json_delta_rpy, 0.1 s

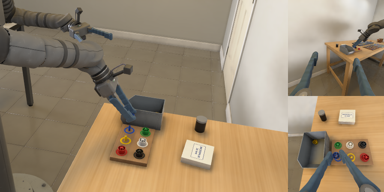R 647 -213 82, 57 -1 -82, -2 -100 0, 23. L 474 248 154, 75 -66 -7, -66 -74 -12, 124. Camera 661 -1083 690, 3 85 -52, 100 2 8

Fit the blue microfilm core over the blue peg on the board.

{"right": {"position": {"x": -0.2, "y": -0.6, "z": -3.8}, "rotation": {"roll": -0.1, "pitch": 0.0, "yaw": 0.4}, "grip": 0.12}}
